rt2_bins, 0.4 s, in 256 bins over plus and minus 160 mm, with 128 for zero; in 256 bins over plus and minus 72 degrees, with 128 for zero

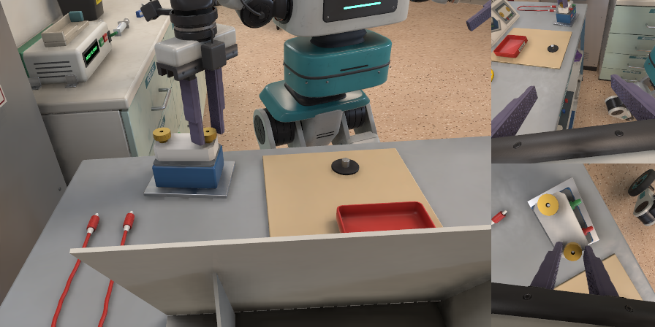R 434 -466 103, 0 0 -100, -50 87 0, 37. L 451 111 188, -9 -82 -56, -100 4 9, 128. Camera 1065 -589 449, -80 24 -55, 32 95 -6

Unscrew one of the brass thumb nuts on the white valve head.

0 128 128 128 128 128 186 213 128 128 128 128 128 128 0
